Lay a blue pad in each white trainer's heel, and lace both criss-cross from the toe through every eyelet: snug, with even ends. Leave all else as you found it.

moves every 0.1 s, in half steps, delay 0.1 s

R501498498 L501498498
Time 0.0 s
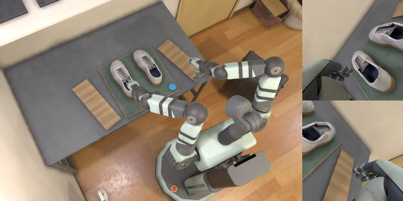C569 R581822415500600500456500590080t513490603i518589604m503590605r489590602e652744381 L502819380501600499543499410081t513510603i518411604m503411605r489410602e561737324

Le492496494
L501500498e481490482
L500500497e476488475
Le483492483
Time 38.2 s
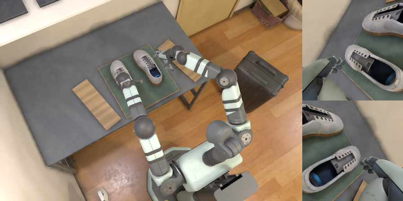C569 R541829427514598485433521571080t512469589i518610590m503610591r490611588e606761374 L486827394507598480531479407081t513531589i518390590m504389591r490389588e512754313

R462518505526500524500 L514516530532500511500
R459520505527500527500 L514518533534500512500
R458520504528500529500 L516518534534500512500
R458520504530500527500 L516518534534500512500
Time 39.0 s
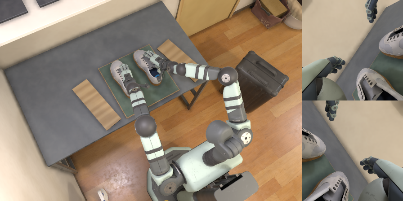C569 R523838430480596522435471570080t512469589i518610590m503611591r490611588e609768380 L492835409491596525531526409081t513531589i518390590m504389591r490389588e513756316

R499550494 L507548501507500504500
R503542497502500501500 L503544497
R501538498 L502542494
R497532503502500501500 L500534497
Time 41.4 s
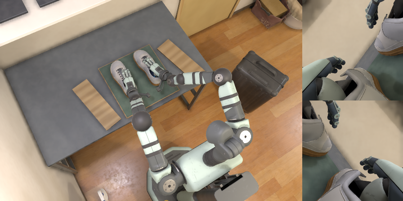C569 R522856430467588535440452564080t512469589i518610590m503611591r490611588e607780385 L492855412485587546528548417081t512530590i518390590m504389591r490389588e509770325

L501508496
hold
Rt499500499 Lt500501498
hold
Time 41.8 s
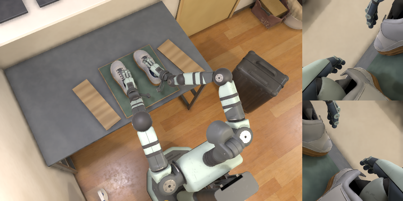C569 R523856429467588535440452564080t513468589i518610590m503611591r490611588e607780385 L493855411485588545528548417081t513531590i518390590m504389591r490389588e509770325

hold
R501492498500500500500t501500500 L500492500500500500500
R499476502497500497500 L499476502496500499500t500502499
R494446508491500492500e508476494 L495448509488500495500t500501499
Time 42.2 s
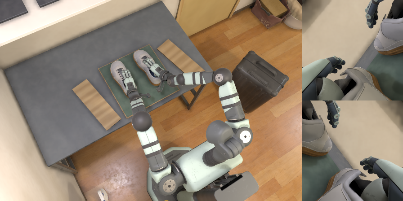C569 R523856429468588534440453564080t513469588i518610590m503611591r490611588e607780385 L493855411485588545528547417081t513531588i518390590m504389591r490389588e510770324

R493422512486500486500 L493424512481500492500t500500501
R498412512481500482500t499500501 L491412505474500491500
R507420504478500479500 L489418494471500489500
R524430496475502477500t499500500 L488430477468500489500
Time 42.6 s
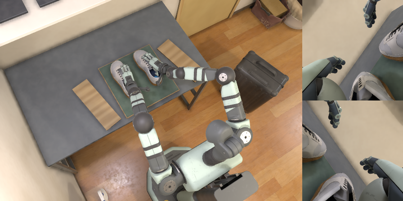C569 R522843431476594526436465568080t513468589i518610590m503611591r490611588e609772382 L491842413489594533530535411081t513531589i518390590m504389591r490389588e511761320

R540444489474502476500 L489446460466500488500
R548450485472500474500 L490454450465500486500
R552454484473500473500 L489456447465500486500
R552458484473500473500 L489458447465500489500
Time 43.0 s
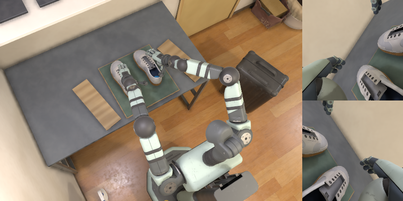C569 R529831430492599507432489573080t512469589i518610590m503611591r490611588e610763377 L489830405497599510532510406081t513531589i518390590m504389591r490389588e512754313

R551458485473500473500 L489456447465500489500
R548460485474500476500 L492460450466500488500
R546462486475500477500 L491462454468500489500
R534472487481500482500 L494472464475500492500
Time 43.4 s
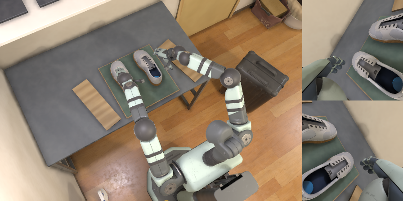C569 R540822426511599489433516572080t512469589i518610590m503611591r490611588e608758373 L487821394505599485531484406081t513531589i518390590m504389591r490389588e512751310

R522480489489500488500 L496482476484500494500
R512490495494500495500 L499492486
hold
R503500497
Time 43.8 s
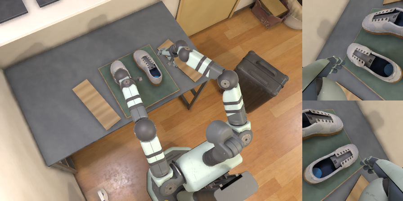C569 R546818424520596479435529570080t512469589i518610590m503611591r490611588e605757370 L486817388509596473530471409081t513531589i518390590m504389591r490389588e512751310

hold
hold
B499499500
B492495501
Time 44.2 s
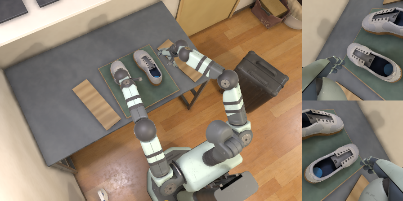C569 R546818424520596479435529570080t512469589i518610590m503611591r490611588e605757370 L486817388509596473530471409081t513531589i518390590m504389591r490389588e512750310

B480487501
B467479502
L514490493 B458472502
B454470503
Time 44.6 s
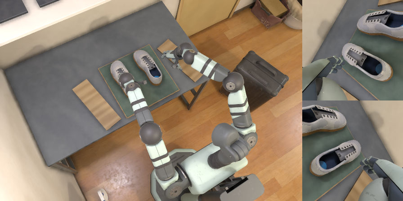C569 R554818419521596479434530569080t512469589i518610590m503611591r490611588e612756366 L494817383510596473531471409081t513531589i518390590m504389591r490389588e520750305

B457471502
B465477502
B478485501
hold
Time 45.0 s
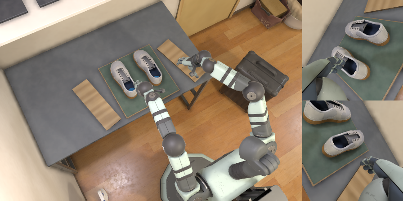C569 R573817410520596479434529569080t512469589i518610590m503611591r490611588e630757357 L514816373509596473531471409081t513531589i518390590m504389591r490389588e539751296

hold
hold
hold
hold
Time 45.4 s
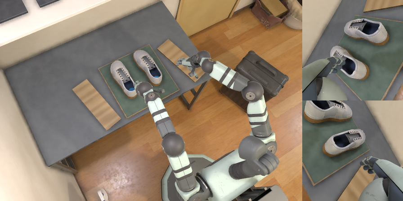C569 R572819410521595479434530569080t512469589i518610590m503611591r490611588e632757356 L513818374510596472531471410081t513531589i518390590m504389591r490389588e541751295

hold
hold
hold
R508508496502500501500 L495508488502500501500
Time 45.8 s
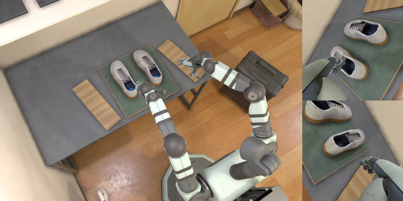C569 R573818410520596479434529569080t512469589i518610590m503611591r490611588e633757356 L514816373509596473531471409081t513531589i518390590m504389591r490389588e541750295

R525514492505502504500 L490514471506498502500
R548528485509504508500 L483526445512496505500
R565540478514504511500 L476538426515494507500
R576550474515504513500 L469548415516492508500
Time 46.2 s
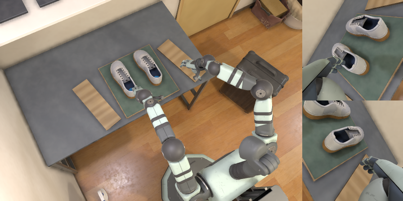C569 R579822408516597483434524571080t512469589i518610590m503611591r490611588e641755358 L511821366508597478533477409081t513531589i518390590m504389591r490389588e540747290

R579554474517504514500 L465552411518492510500
R579558474517504514500 L465554411518494510500
R580560473517506514500 L466554409516494508500
R581560474515506513500 L464554408516492508500
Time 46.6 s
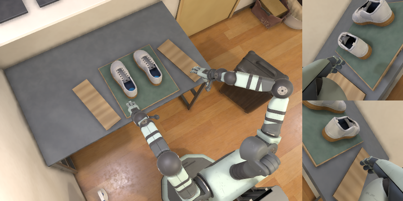C569 R595834403506600495435507575080t512469589i518610590m503611591r490611588e665756360 L503832349502600491539491408081t513531589i518390590m504389591r490389588e534742277

R579558474515504513500 L465554411518492510500
R574562476515504513500 L466556412518492510500
R568566481514504511500 L466558415516492508500
R560570487512504510500e576576506 L467564424515494507500
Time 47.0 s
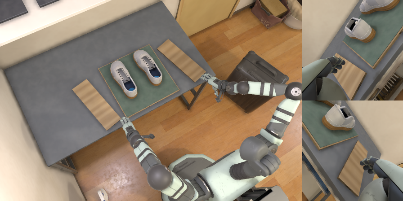C569 R610846399496600506438493578080t512469589i518610590m503611591r490611588e685764361 L495844331496600504544505411081t513531589i517390590m504389591r490389588e525744265

R550576492511504509500 L468572435513494506500
R540578499509502508500 L472578449511494506500
R532580503508502506500 L475582461511496506500
R526582506506502505500 L478588474509496505500
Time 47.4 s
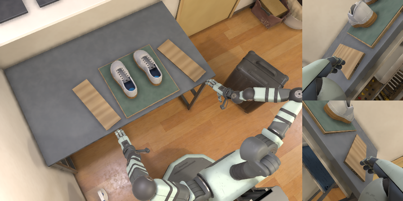C569 R620862398490599514440483578080t512469589i518610590m503611591r490611588e699780361 L489859320492599513547516413081t513531589i517390590m504389591r490389588e511754256

R519580508506502505500 L480586481507496504500
R515578510 L483586486505498504500
R518580510505502504500 L485586487505498504500
R516578508507500504500 L483586489506498502500e464596496
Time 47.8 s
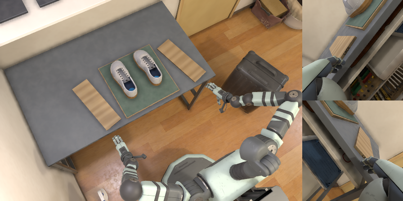C569 R623879400488598517442479579080t512469589i518610590m503611591r490611588e701792363 L484877317489598518549521415081t513531589i517390590m504389591r490389588e499772254

R516574508506500505500 L485582487506498502500
R511554506505500504500 L486562489506498502500
R506534505 L492540494
R503516503 L497520497
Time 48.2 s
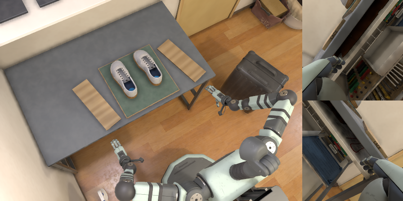C569 R626893402486597521443475578080t512469589i518610590m503611591r490611588e697800367 L481892315487597522550525417081t513531589i517390590m504389591r490389588e493789254

hold
L501498498
hold
hold
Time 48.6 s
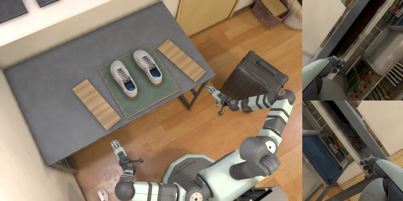C569 R626894402485597521443475578080t512469589i518610590m503611591r490611588e696801368 L480894315487597522550526417081t513531589i517390590m504389591r490389588e493792255

hold
L502498501
R502498501
hold
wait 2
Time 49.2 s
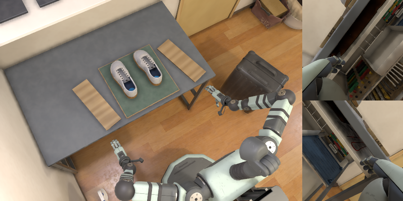C569 R626894402485597521443475578080t512469589i518610590m503611591r490611588e696801368 L480894315487597522550526417081t513531589i517390590m504389591r490389588e493792255

L494504498503496503500
L488514495505490504500
L478528489508484506500
L467536486512478510500
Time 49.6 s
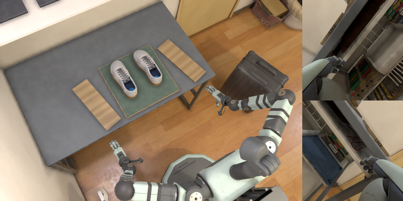C569 R626894402485597521443475578080t512469589i518610590m503611591r490611588e696801368 L479896315484596524553528420081t513531589i517390590m504389591r490389588e493794255

L462542484513474513500
L463540485514474511500
L473530488511480509500
L484520492508488506500
